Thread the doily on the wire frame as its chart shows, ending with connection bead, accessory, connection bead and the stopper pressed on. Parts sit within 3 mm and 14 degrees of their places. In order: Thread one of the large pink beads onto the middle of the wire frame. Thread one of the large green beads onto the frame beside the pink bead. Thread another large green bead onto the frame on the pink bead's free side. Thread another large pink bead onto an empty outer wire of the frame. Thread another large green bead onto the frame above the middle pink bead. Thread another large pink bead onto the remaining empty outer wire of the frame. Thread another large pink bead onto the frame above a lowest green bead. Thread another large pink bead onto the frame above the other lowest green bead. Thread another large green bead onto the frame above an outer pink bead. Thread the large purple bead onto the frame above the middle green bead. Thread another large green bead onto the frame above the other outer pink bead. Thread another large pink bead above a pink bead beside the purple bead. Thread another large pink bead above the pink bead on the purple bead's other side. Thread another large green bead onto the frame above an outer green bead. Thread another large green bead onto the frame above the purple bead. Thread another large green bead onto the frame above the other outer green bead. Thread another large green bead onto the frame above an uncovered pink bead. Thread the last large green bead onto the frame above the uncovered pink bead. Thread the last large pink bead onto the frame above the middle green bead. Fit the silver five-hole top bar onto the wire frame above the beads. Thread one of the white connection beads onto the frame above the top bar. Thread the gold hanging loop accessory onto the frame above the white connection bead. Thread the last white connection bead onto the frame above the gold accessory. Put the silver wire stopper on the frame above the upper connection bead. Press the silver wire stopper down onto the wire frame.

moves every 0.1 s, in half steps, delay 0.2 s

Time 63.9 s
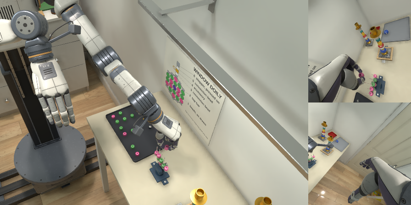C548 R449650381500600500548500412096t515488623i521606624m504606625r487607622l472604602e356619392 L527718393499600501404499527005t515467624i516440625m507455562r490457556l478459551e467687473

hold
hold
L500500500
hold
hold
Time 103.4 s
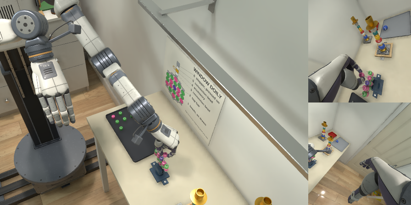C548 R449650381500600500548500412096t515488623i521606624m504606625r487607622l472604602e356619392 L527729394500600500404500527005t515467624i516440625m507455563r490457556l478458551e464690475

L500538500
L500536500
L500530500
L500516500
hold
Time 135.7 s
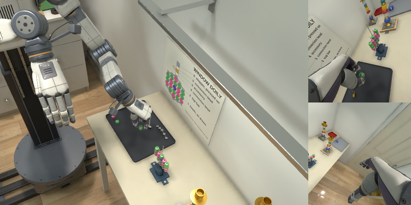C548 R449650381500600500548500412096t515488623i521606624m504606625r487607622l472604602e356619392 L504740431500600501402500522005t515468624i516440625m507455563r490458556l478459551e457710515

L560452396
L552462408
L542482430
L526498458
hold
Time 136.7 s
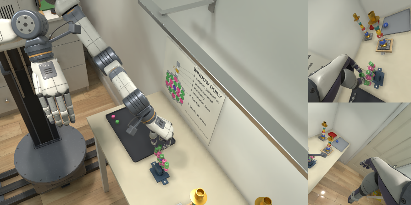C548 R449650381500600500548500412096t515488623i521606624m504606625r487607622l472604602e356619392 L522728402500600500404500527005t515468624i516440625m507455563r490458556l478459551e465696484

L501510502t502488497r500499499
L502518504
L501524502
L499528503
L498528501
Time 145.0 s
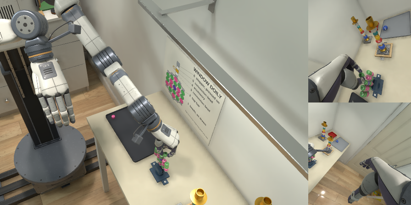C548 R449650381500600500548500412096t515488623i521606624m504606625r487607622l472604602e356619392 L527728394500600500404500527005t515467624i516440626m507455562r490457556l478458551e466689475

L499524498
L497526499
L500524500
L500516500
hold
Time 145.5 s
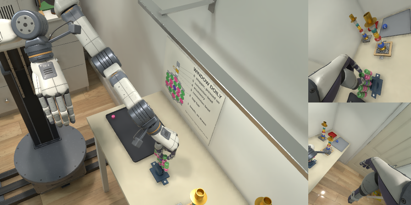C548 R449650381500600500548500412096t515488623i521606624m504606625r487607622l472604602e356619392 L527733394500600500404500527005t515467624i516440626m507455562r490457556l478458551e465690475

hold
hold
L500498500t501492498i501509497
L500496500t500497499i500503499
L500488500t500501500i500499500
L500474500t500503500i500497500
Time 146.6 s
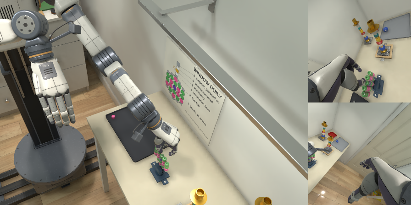C548 R449650381500600500548500412096t515488623i521606624m504606625r487607622l472604602e356619392 L526722394500600500404500527013t515473624i515434626m507455562r490457556l478458551e466689475

L439520585m500500505r500503504l501502504
L430552595501502502500m500500502r500502504l501502503
L428558596498502501500m500500502l501501503
L428560596498504501500
L430560595496504502500m499500502r500500502l500500501
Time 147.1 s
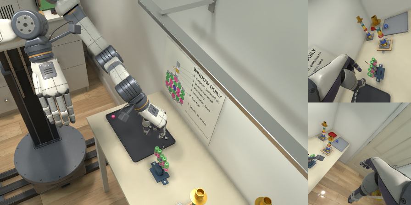C548 R449650381500600500548500412096t515488623i521606624m504606625r487607622l472604602e356619392 L513721411500600499404500528013t515473624i515433626m507456570r490461563l479462557e466699491

L430560595497504503500m499500502l500500501e466540619
L429558594497504503500m500500502r500499502l500500501
L430558595497504503500m500500502
L429558594496504502500
L429558594496504502500
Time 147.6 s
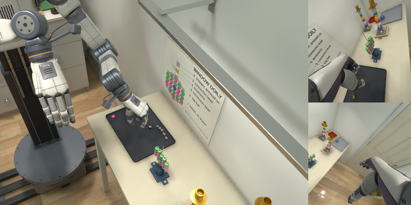C548 R449650381500600500548500412096t515488623i521606624m504606625r487607622l472604602e356619392 L496734433499600496405500531013t515473624i515433626m506456573r490460566l478461559e457710518

L429556594496504502500
L430558595497504503500e448486618
L432558595498504501500e448476616
L433560592498504501500
L436562584498504501500
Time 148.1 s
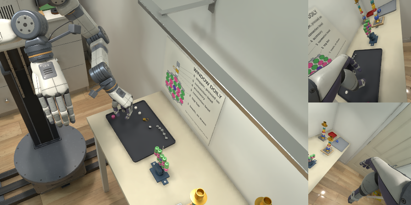C548 R449650381500600500548500412096t515488623i521606624m504606625r487607622l472604602e356619392 L480748455498600493406500534013t515473624i515433626m506456574r490460566l478461559e444712545

L453562562
L473556533
L490536511
L497518503
hold
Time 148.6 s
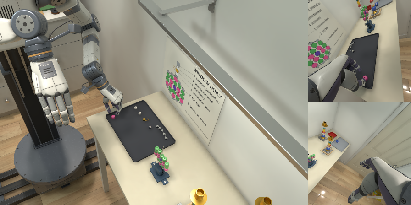C548 R449650381500600500548500412096t515488623i521606624m504606625r487607622l472604602e356619392 L468761469497600492407500536013t515473624i515433626m506456574r490460566l478461559e432706564

L502500499
hold
L502508499
L501526502
L501536502
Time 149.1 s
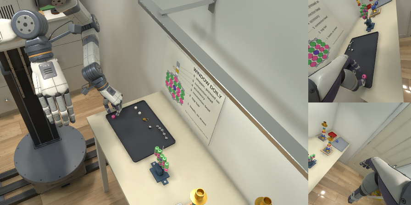C548 R449650381500600500548500412096t515488623i521606624m504606625r487607622l472604602e356619392 L468762470497600492407500536013t515473624i515433626m506456574r490460566l478461559e431706564

L501534502e499502498
L501520502
hold
L500502500
hold
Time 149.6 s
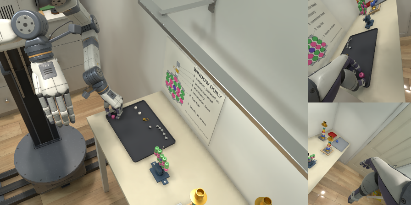C548 R449650381500600500548500412096t515488623i521606624m504606625r487607622l472604602e356619392 L468769470497600492407500536013t515473624i515433626m506456574r490460566l478461559e430707564

hold
Lt500495500i500506500
hold
Lt500495500i500506500
Lt500496500i500507500
Lt500498499i500504498
Lt501494498i502508497m500500498r500500498l501499499
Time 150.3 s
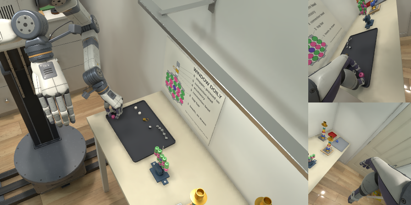C548 R449650381500600500548500412096t515488623i521606624m504606625r487607622l472604602e356619392 L468769470497600492407500536007t515469624i515438626m506456574r490460566l478461559e430707564

Lt501489496i502511495m500500497r500500497l501499497
Lt501488497r500500497
Lt501488497i501510497m500500497r500500497l501500497
L500498500m500500497r500500497
L503480497m500500497r500500497l500500498
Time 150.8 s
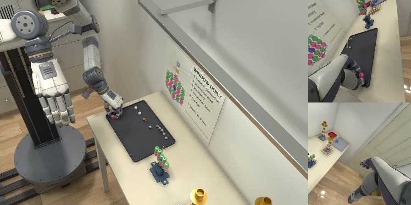C548 R449650381500600500548500412096t515488623i521606624m504606625r487607622l472604602e356619392 L468769470497600492407500536005t515468624i516441625m506456572r490460564l479460557e430707564

L507452491m500500497r500500497l500500498
L522430471
L542426447500498500500m500500497r500499497l500499498
L559430425500496500500e559524425
L567436412m500500497e565524407
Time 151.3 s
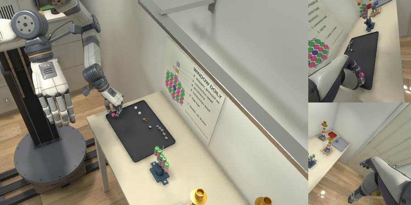C548 R449650381500600500548500412096t515488623i521606624m504606625r487607622l472604602e356619392 L470762468497600492407500536005t515468624i516440625m506456568r490460559l479460553e432707563

L569440407501496502500m500500497r500499499l500499499e563520399
L569442407500496500500e556516393
L567442408498494501500e553508390
L566442411m500499499r500499499
L568440410500496500500
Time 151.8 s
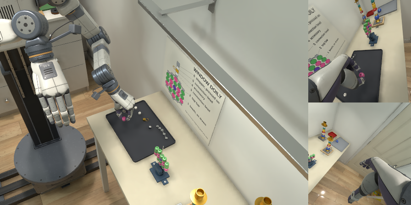C548 R449650381500600500548500412096t515488623i521606624m504606625r487607622l472604602e356619392 L485747449497600492405500533005t515468624i516440625m506456563r490458557l478459551e446712542

L570440409500496500500
L570442409500494500500
L568442410
L568440410499496498500
L568440410
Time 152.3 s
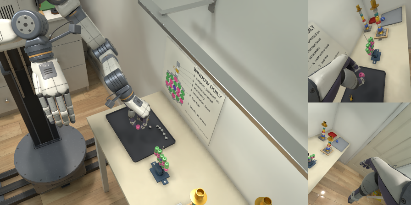C548 R449650381500600500548500412096t515488623i521606624m504606625r487607622l472604602e356619392 L501733428497600492404499529005t515468624i516440625m506455562r490458556l478459551e458710516

L568442410
L568444410
L560454422
L545476442
L526492465
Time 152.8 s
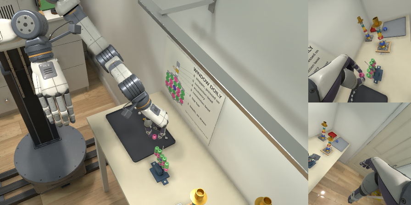C548 R449650381500600500548500412096t515488623i521606624m504606625r487607622l472604602e356619392 L518719407497600492404499527005t515468624i516440625m506455562r490458556l478459551e466699491

L513500484
hold
hold
hold
L500506500
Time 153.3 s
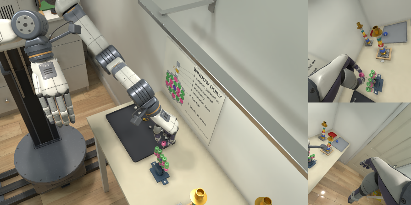C548 R449650381500600500548500412096t515488623i521606624m504606625r487607622l472604602e356619392 L524716398498600492404500527005t515468624i516440625m506455562r490458556l478459551e468692482

L500512500
L500520500
L500528500
L500546500e498510510
L500564500
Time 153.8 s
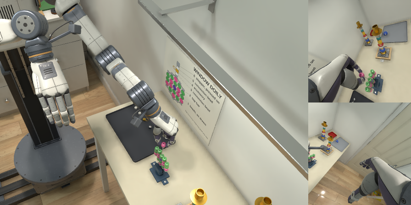C548 R449650381500600500548500412096t515488623i521606624m504606625r487607622l472604602e356619392 L524719398498600492404500527005t515468624i516440625m506455562r490458556l478459551e467693482

L501568502
L500556500
L498534501
hold
L500502500
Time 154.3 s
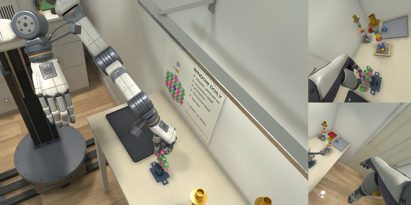C548 R449650381500600500548500412096t515488623i521606624m504606625r487607622l472604602e356619392 L524732398498600492404500527005t515468624i516440625m506455562r490458556l478459551e466695484

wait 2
L500498500t500495498i501506498
L500494500t501500500i500501500
L500486500t500502500i500498500
L501478506t500503500i499496500
L502478536
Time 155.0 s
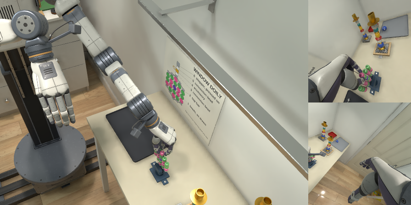C548 R449650381500600500548500412096t515488623i521606624m504606625r487607622l472604602e356619392 L524732398498600492404500527006t515469624i516440626m506455562r490458556l478459551e465696484

L506488574i500497500m500500501r500500501
L507514603500496500500m500500502r500501504l500501504
L508540614501490502500m500501507l500501503
L508562614501478502500m500503506r500502507l501502506
L509570612500468500500m500501507
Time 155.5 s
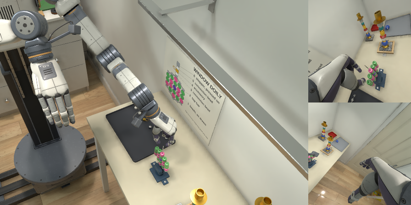C548 R449650381500600500548500412096t515488623i521606624m504606625r487607622l472604602e356619392 L525729409498600491404501527011t515471624i515435626m506455563r490458558l478459552e467699494

L505572609500462500500m500499504r500501505l501501504e474530576
L505574609500460500500m500499504
L507576608500460500500
L506578600500464500500l500500501
L505572572503476501500m500500501
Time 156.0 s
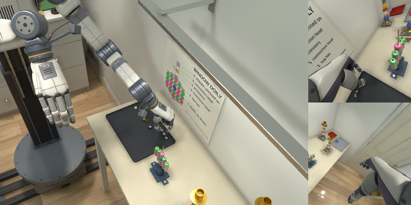C548 R449650381500600500548500412096t515488623i521606624m504606625r487607622l472604602e356619392 L526745435500600491400500503011t515472624i515435626m507456572r490460566l479461559e461707514

L501562539503488501500
L501538513
L499518503
hold
hold
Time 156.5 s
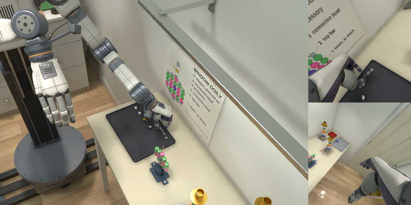C548 R449650381500600500548500412096t515488623i521606624m504606625r487607622l472604602e356619392 L527760450501600491401500485011t515472624i515435626m507456574r490460566l479461560e456711521

hold
L500516500
L500532500
L500536500
L500526500
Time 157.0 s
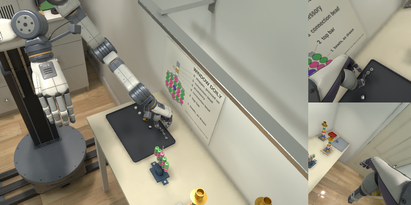C548 R449650381500600500548500412096t515488623i521606624m504606625r487607622l472604602e356619392 L527761451501600492401500485011t515472624i515435626m507456574r490460566l479461560e455711521

L500514500
hold
hold
hold
Lt500496500i500506500
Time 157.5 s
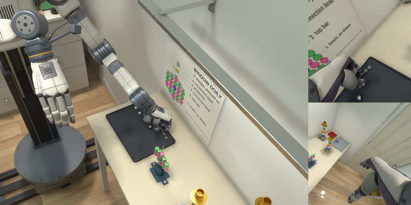C548 R449650381500600500548500412096t515488623i521606624m504606625r487607622l472604602e356619392 L527767451501600492401500485011t515472624i515435626m507456574r490460566l479461560e454712520

hold
Lt500496500i500506500
Lt500496500i501506500
Li501506500
Lt500496500i501504500
Lt500496499i501506498l500500499
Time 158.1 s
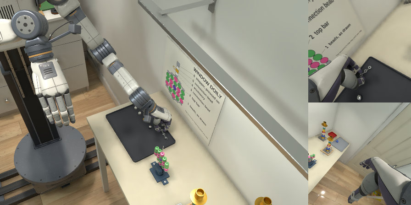C548 R449650381500600500548500412096t515488623i521606624m504606625r487607622l472604602e356619392 L527767451501600492401500485003t515467624i516441626m507456574r490460566l479461560e454712520

Lt501491497i502511496m500500497r500500497l500500498
L500500500t501486495i502515493l501500497
L500498500i502514494m500500497r500500497
L500492500t501484495i502515495m500500497r500500497l501499497
L500468496t502485495m500500497r500500497
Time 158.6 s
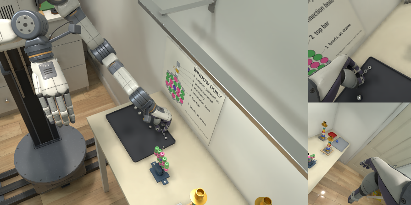C548 R449650381500600500548500412096t515488623i521606624m504606625r487607622l472604602e356619392 L527767451501600492401500485001t515466624i516445625m507456571r491460563l479461557e454712520

L500442489m500500497r500500497l500500498e516492502
L498416466m500500497r500500497l500500498
L496408445500502500500
L495404424i503516494m500500497r499499498l500499498
L496410419500502500500
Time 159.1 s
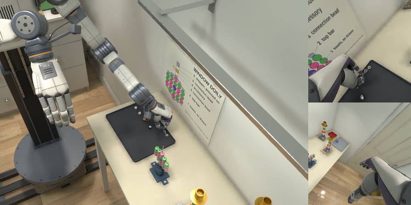C548 R449650381500600500548500412096t515488623i521606624m504606625r487607622l472604602e356619392 L527758449501600492401500485000t515465624i516444626m507456567r491460560l479461554e457711520

L494408415500502500500m500500497r500499498l500499498
L495410417500504500500
L495410417
L494412415m500499499r499498499l500499499
L493414414500502500500
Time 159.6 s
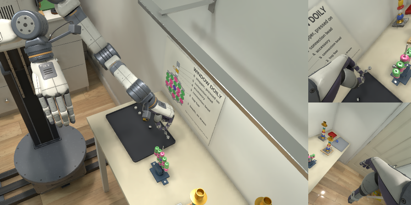C548 R449650381500600500548500412096t515488623i521606624m504606625r487607622l472604602e356619392 L526734428501600491401500488000t515465624i517444626m507456563r491459557l479459551e462705499

L494420409e515446413
L494438405500502500500
L492460401
L493494423
L496518450
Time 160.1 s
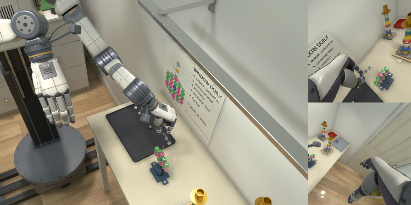C548 R449650381500600500548500412096t515488623i521606624m504606625r487607622l472604602e356619392 L525717409501600491401500489001t515465624i517444626m507455562r490458556l478458551e465695483

L498524481
hold
hold
hold
L500500500
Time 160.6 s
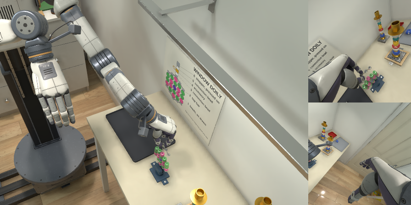C548 R449650381500600500548500412096t515488623i521606624m504606625r487607622l472604602e356619392 L524718398501600492401500489001t515465624i517444626m507455562r490458556l478458551e463690473

L500502500499504494500
L500506500500514485500
L499508503500518480500
L497508503501512487500
L498508501
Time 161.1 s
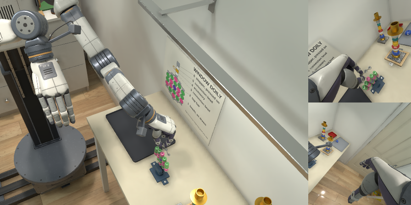C548 R449650381500600500548500412096t515488623i521606624m504606625r487607622l472604602e356619392 L524719398505600491400504492001t515465624i517444626m507455562r490458556l478458551e463691475

L499512498
L499514498
L500514500
hold
hold
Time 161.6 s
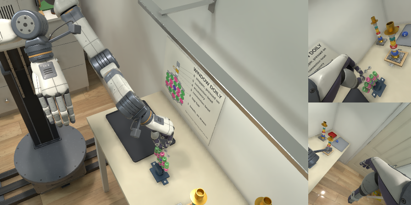C548 R449650381500600500548500412096t515488623i521606624m504606625r487607622l472604602e356619392 L524721398510599491401510498000t515465624i517444626m507455562r490458556l478458551e463694478

hold
L500500500
Lt503486496r500499500
L500508500
L500522500
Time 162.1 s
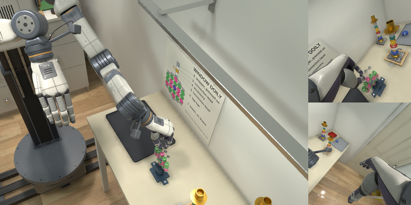C548 R449650381500600500548500412096t515488623i521606624m504606625r487607622l472604602e356619392 L524722399510599491400510497000t515465624i517444626m507455562r490457556l478458551e463694478

L500534500
L500534500
L500528500
hold
hold
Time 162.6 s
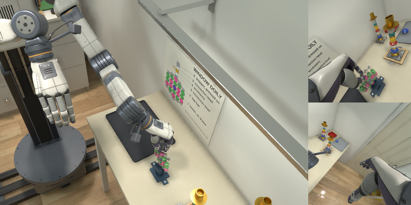C548 R449650381500600500548500412096t515488623i521606624m504606625r487607622l472604602e356619392 L524728399510599491400510497001t517466624i517444626m507455562r490457556l478458550e462695478

hold
L501500502501510502500
L503500501502520504500
L503500501502518504500
hold
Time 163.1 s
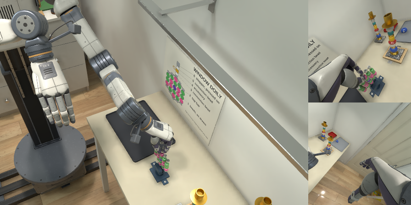C548 R449650381500600500548500412096t515488623i521606624m504606625r487607622l472604602e356619392 L524729399509599491400509501001t517465624i517444626m507455562r490457556l478458550e461696479

hold
hold
Lt500486495
L500502500503502501500
L500506500
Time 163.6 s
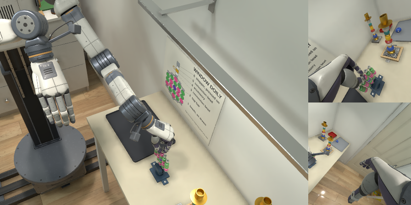C548 R449650381500600500548500412096t515488623i521606624m504606625r487607622l472604602e356619392 L524729399507599491401508507001t517466624i517444626m507455562r490457556l478458550e463696480

L500508500
L500512500
L500512500
L500512500
hold
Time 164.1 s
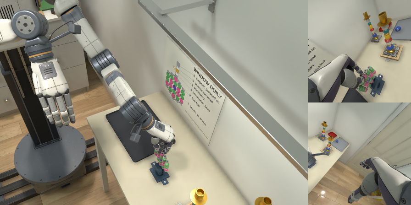C548 R449650381500600500548500412096t515488623i521606624m504606625r487607622l472604602e356619392 L524730399507599492401507508001t516465624i517444626m507455562r490457556l478458550e462696480

L500498500
hold
hold
hold
hold
